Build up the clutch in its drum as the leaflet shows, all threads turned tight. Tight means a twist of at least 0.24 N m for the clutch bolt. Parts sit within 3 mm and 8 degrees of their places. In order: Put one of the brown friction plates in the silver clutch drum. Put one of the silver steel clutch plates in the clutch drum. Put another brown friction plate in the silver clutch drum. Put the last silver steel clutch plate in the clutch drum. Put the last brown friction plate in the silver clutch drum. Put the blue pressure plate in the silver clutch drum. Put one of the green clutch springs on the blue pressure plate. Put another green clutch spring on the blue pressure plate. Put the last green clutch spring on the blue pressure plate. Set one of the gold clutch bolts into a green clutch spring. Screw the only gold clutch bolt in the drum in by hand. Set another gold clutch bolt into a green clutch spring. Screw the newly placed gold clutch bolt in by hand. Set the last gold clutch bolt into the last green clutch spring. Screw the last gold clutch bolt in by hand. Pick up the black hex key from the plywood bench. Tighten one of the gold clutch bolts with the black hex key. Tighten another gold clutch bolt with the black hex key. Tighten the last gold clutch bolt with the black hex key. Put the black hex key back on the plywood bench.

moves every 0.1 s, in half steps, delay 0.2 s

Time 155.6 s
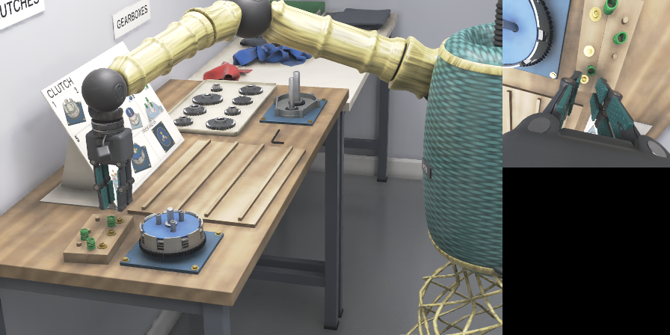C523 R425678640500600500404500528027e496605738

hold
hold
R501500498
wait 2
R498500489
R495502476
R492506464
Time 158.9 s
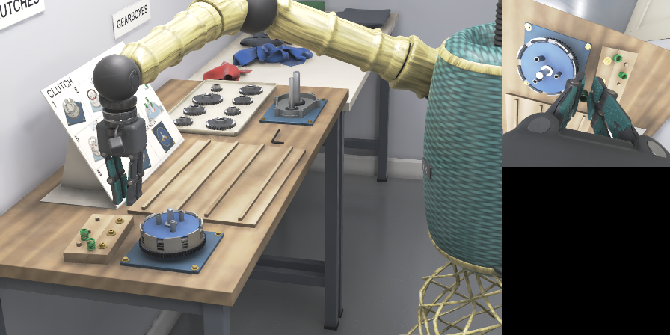C523 R438664619500600500404500528015e499598723

R555514459
R532514477
R514508491
hold
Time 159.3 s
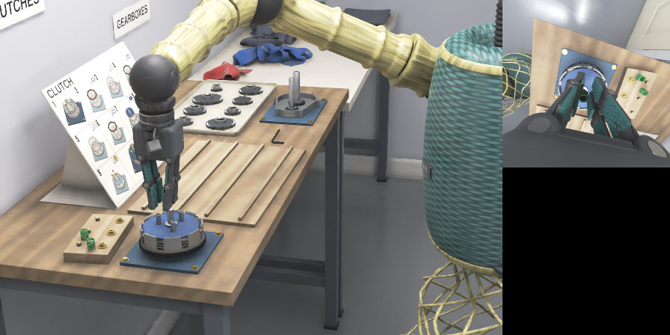C523 R455663607500600501404500528015e501593718

hold
R500500500
R500502500
R500506500
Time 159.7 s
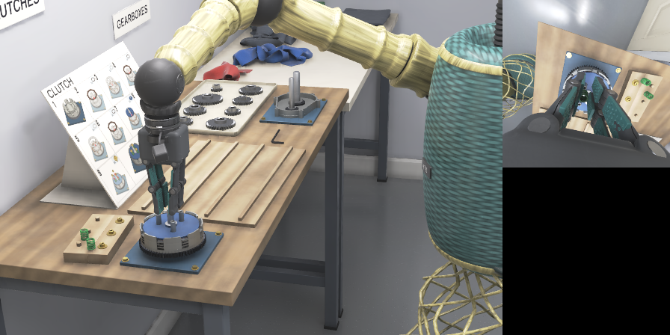C523 R457664606500600500404500528015e501594718

R500512500
R500518500
R501524498
R501524498
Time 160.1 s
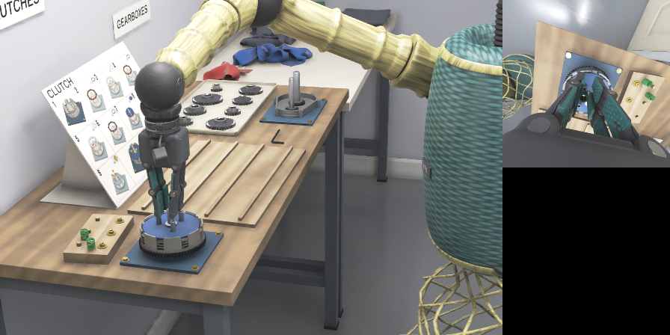C523 R457666606500600500404500528015e501594718

R500522500
R500522500
R501526498
R501518498
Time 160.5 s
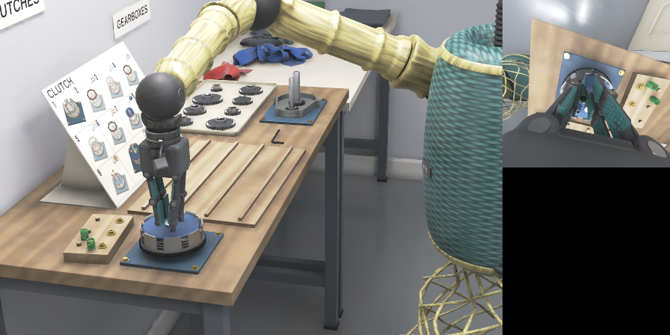C523 R457670606500600500404500528015e500596717

R500510500
hold
R500500500500500500510
R500500500500500500506
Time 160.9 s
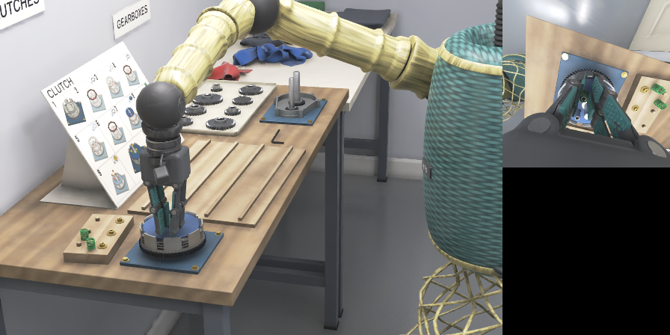C523 R457675606500600500404500528015e499598717

hold
hold
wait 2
R501486498
R501474498
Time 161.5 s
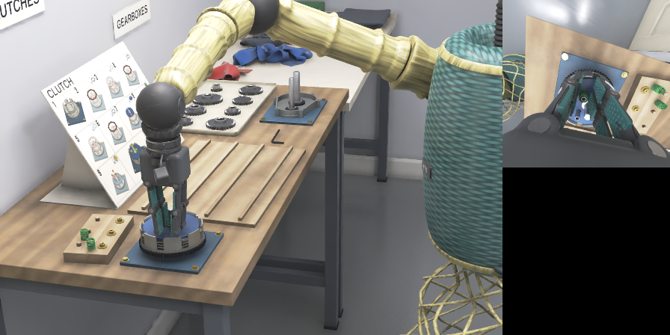C523 R457675606500600500404500528022e499598717

R503462500
R499460502500500500505
R490468507
R475480514
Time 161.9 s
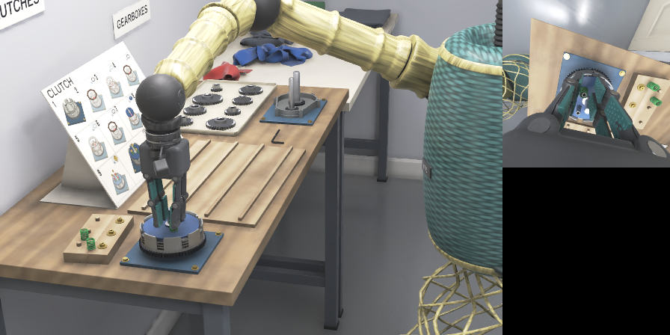C523 R457671606500600500404500528022e500596718

R448486526
R424492539
R411508546
R407526548
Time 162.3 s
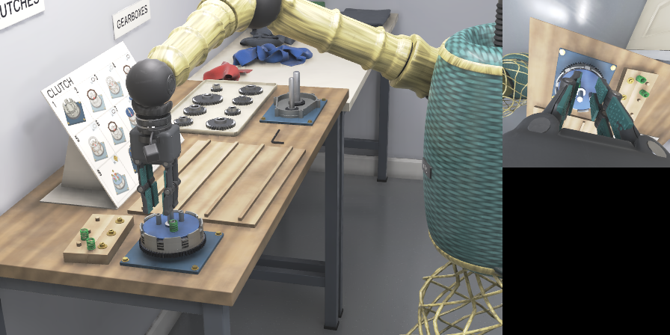C523 R451664609500600500404500528027e500596719

R406536550
R410540548
R419538542
R432536535
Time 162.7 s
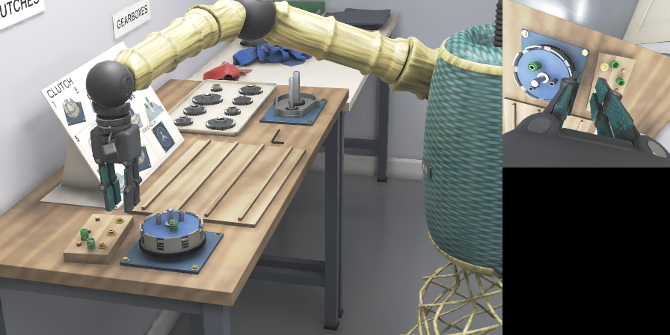C523 R431669619501600500404501528027e497603720

R455528524
R475520514500498503500
R489508504
hold
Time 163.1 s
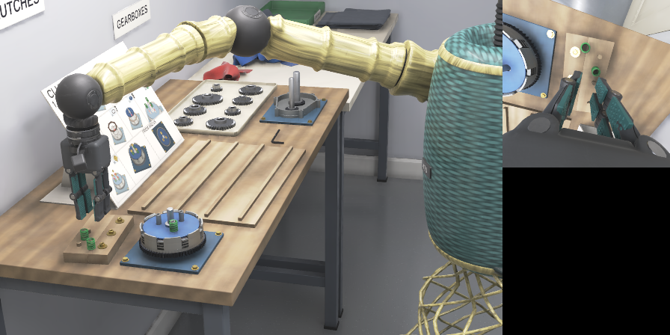C523 R416677626501600500404501528027e494612718

R501500498
hold
R500500500
R498504493
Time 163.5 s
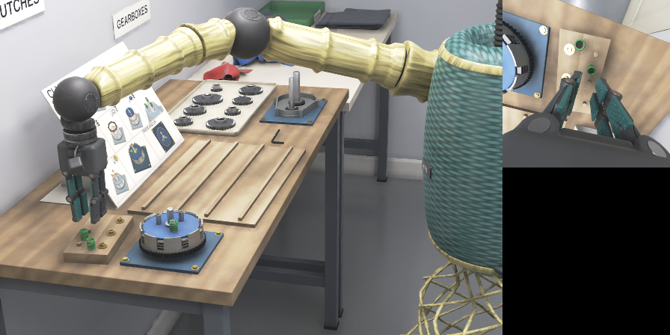C523 R414678627500600500404500527027e494612718

R497510488
R496520485
R497524488
R499520492
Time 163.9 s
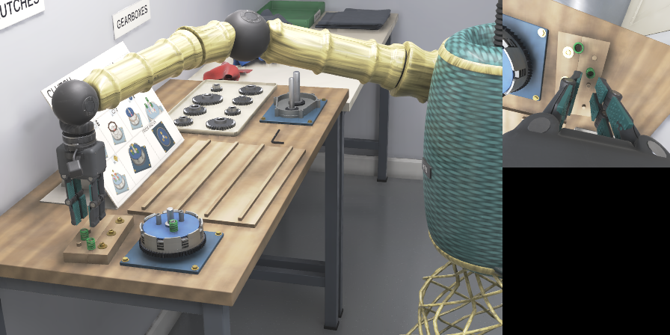C523 R414679625500600500404500527027e493613716

R500512497
hold
hold
R500500500500500500473
